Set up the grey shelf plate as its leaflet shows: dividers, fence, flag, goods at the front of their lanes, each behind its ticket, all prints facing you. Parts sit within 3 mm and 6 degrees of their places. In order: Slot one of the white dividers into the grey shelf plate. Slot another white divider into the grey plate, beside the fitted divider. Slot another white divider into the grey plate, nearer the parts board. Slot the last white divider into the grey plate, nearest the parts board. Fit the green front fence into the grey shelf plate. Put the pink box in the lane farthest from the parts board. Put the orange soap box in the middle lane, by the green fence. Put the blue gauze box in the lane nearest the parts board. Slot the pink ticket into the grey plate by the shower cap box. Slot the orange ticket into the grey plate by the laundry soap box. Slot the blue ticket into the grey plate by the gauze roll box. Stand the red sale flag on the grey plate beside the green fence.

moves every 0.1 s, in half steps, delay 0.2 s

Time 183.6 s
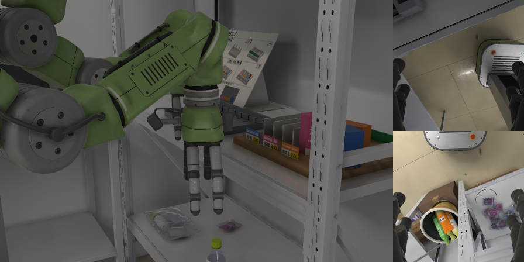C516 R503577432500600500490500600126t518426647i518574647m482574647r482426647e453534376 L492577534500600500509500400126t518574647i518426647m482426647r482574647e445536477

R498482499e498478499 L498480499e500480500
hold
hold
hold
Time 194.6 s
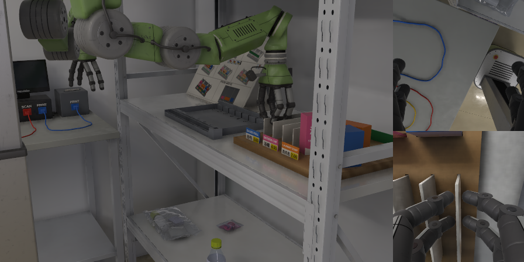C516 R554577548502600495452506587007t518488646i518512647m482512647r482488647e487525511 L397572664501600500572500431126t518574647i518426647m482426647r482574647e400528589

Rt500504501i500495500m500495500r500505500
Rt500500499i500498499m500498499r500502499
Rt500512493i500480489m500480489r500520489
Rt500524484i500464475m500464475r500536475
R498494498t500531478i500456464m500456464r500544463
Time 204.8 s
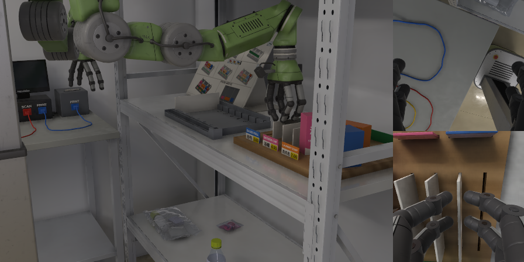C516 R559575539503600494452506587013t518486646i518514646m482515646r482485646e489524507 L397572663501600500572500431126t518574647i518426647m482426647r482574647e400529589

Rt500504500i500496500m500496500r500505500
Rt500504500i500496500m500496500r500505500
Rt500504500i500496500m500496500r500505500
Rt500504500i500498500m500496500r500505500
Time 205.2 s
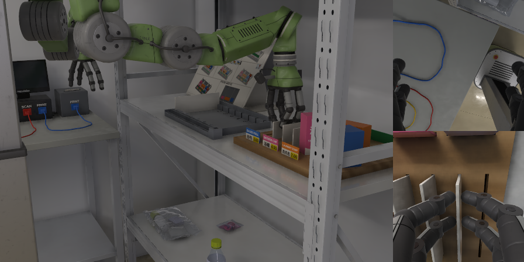C516 R559577539503600495452506587005t518490646i518511646m482511646r482490647e489525507 L397572663501600500572500431126t518574647i518426647m482426647r482574647e400529589

Rt500507497i500489495m500489495r500512495
Rt500519488i500471482m500471482r500529481
R498496498t500529479i500458467m500458467r500541466
R498478498502502500500t500530478i500457465m500457465r500542464
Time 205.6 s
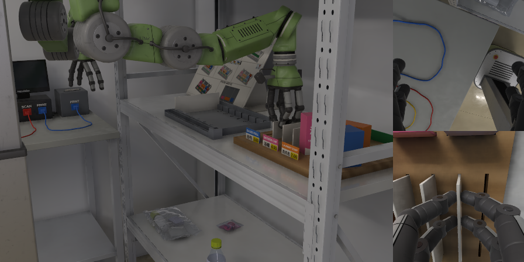C516 R559577539503600495452506587000t518493647i518509647m482509647r482493647e489525507 L397572663501600500572500431126t518574647i518426647m482426647r482574647e400529589

R498462498i500457466r500542466
R494458503t500529480r500541466
R484464514
R467478536500500502500
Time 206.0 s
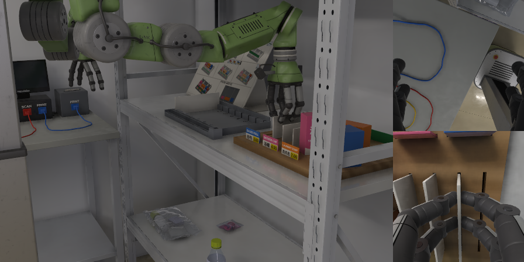C516 R559573539503600495453506588000t518495645i518508645m482508645r482495645e489523507 L397572663501600500572500431126t518574647i518426647m482426647r482574647e400529589

R450490556
R436496570
R431496577
R428496579
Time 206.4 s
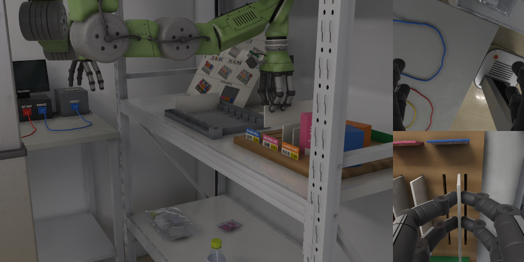C516 R552568547502600495453505588000t518495645i518508645m482508645r482495645e486520510 L397572663501600500572500431126t518574647i518426647m482426647r482574647e400529589

R428498579
R428496579
R430496579
R430496579502502500500
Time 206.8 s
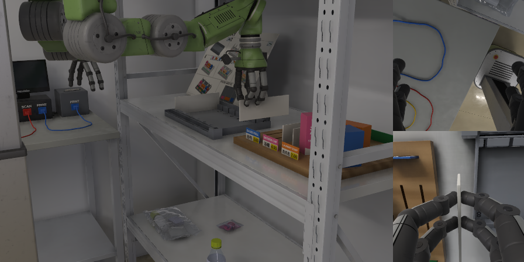C516 R537568565503600495453506588000t518495645i518508645m482508645r482495645e479518516 L397572664501600500572500431126t518574647i518426647m482426647r482574647e400529589

R428496579
R428496579
R428496579
R429496577
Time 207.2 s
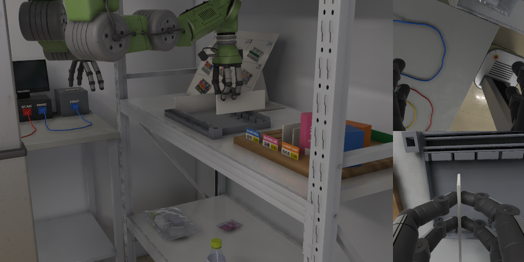C516 R521567583503600495453506588000t518495645i518508645m482508645r482495645e475515524 L397572664501600500572500431126t518574647i518426647m482426647r482574647e400529589

R431496575
R438500566
R450504556
R467518534
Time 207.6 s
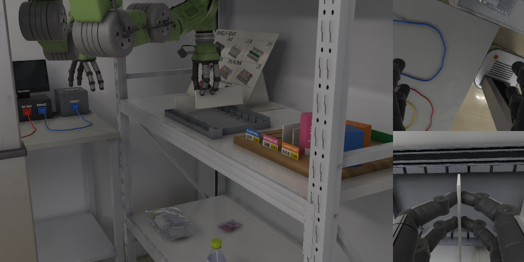C516 R506567600503600495453506588000t518495645i518508645m482508645r482495645e471511534 L397572664501600500572500431126t518574647i518426647m482426647r482574647e400529589

R484526514
R496518501
hold
hold
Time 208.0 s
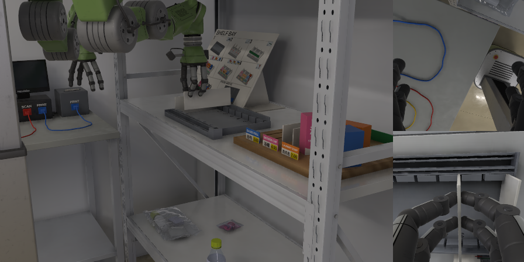C516 R498571609502600495453506588000t518495645i518508645m482508645r482495645e468511540 L397572664501600500572499431126t518574647i518426647m482426647r482574647e400529589

hold
hold
hold
hold
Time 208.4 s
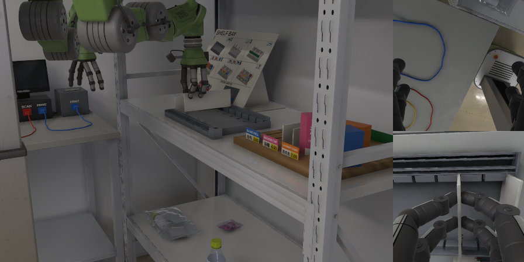C516 R498571609502600495453505588000t518495645i518508645m482508645r482495645e468511540 L397572663501600500572500431126t518574647i518426647m482426647r482574647e400529589

R499498496
hold
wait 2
R501500496502500500500
R503502496506500501500
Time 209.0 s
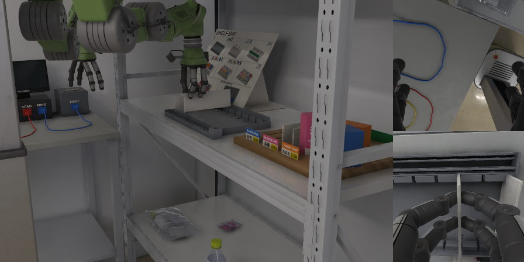C516 R498571609502600495453505588000t518495645i518508645m482508645r482495645e468511540 L397572663501600500572500431126t518574647i518426647m482426647r482574647e400529589

R505502495506498501500
R505502495506498501500
R503504496
R501508496
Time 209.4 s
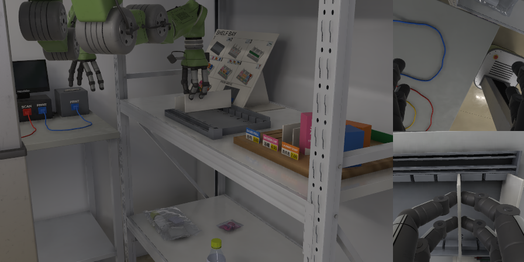C516 R499572609502600499453502588000t518495645i518508645m482508645r482495645e468513538 L397572664501600500572499431126t518574647i518426647m482426647r482574647e400529589

R498508498t500528481m500457465
R498508498
R498508498
R499508496
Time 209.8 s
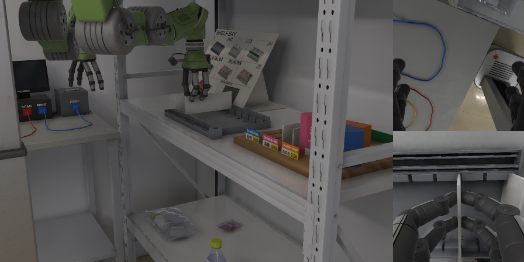C516 R499574609502600500453501588000t518495645i518508645m482507645r482495645e469514538 L397572664501600500572499431126t518574647i518426647m482426647r482574647e400529589

R499506496
R499508496
R499508496
R498508498
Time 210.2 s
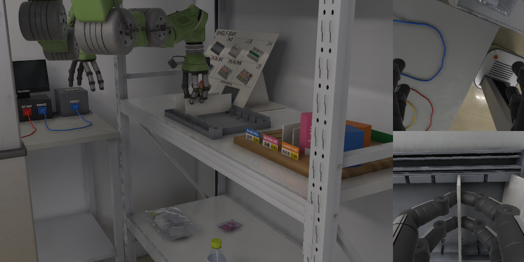C516 R499576609502600500453501588000t518495645i518508645m482507645r482495645e468515538 L397572663501600500572500431126t518574647i518426647m482426647r482574647e400529589

R498508498
R501506496
R499506496
hold
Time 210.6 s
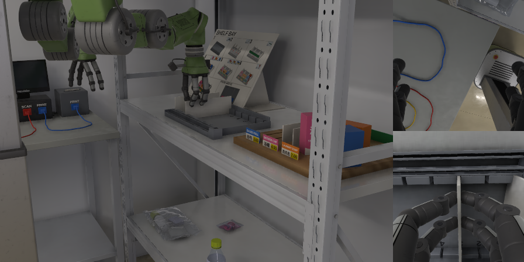C516 R499578609502600500453501588000t518495645i518508645m482507645r482495645e469516538 L397572664501600500572499431126t518574647i518426647m482426647r482574647e400529589

R500498498
R501498496
hold
hold
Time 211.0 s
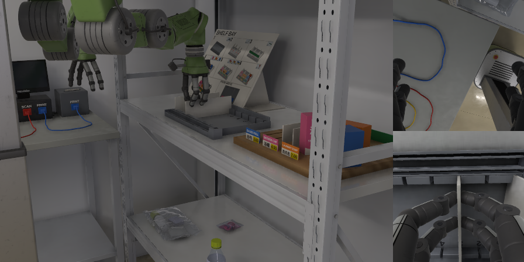C516 R500578609501600500453501588000t518495645i518508645m482507645r482495645e469516538 L397572663501600500572500431126t518574647i518426647m482426647r482574647e400529589

hold
hold
R499498496t500525484i500460471m500460469r500538471
R499496496t500512494i500480490m500479489r500520490
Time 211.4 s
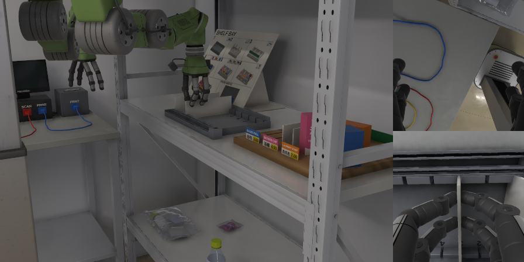C516 R499578609502600500453501588000t518495645i518508645m482508645r482495645e469516538 L397572664501600500572499431126t518574647i518426647m482426647r482574647e400529589

Rt500499500i500499500m500499500r500501500
Ri500501500m500501500r500499500
Rt500499499i500501499m500501499r500499499
Rt500499499i500501499m500501499r500499499
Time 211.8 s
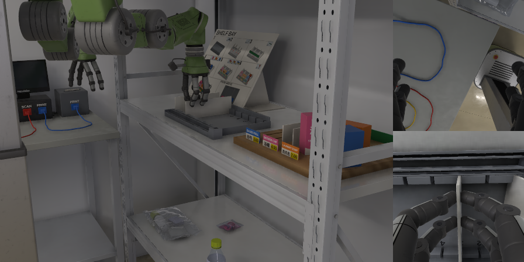C516 R499577609502600500453501588000t518493646i518509646m482509646r482493647e469516538 L397572664501600500572499431126t518574647i518426647m482426647r482574647e400529589

Rt500497499i500503499m500503499r500498499
R498494498t500495501i500505501m500505501r500494500
R498478498t500495501
R499464496
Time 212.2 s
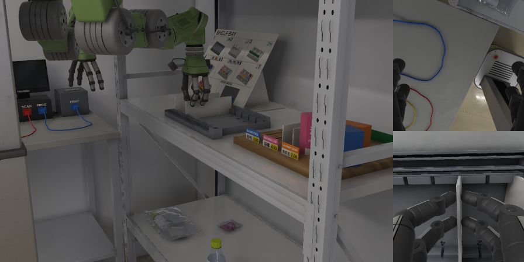C516 R499577609502600500453501588005t518490645i518511645m482511645r482491646e468516538 L397572664501600500572500431126t518574647i518426647m482426647r482574647e400529589

R503462492t500498501
R510468485
R525480465
R540492443
